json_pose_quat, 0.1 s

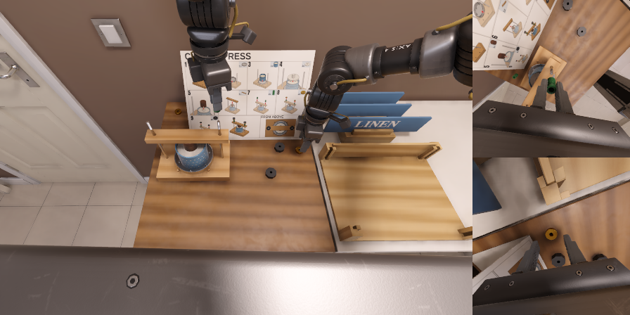R 541 -220 56, 0 0 -100, -100 9 0, 48. L 487 59 286, 0 0 -100, -94 -34 0, 16. Base. Camera 118 2 639, 52 1 -85, 2 -100 0
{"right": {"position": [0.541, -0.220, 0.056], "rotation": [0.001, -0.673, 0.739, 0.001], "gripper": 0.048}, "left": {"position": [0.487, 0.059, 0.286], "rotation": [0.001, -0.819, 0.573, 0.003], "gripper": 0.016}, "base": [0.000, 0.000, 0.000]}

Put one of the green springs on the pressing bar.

{"right": {"position": [0.541, -0.220, 0.052]}, "left": {"position": [0.487, 0.059, 0.282], "gripper": 0.009}}
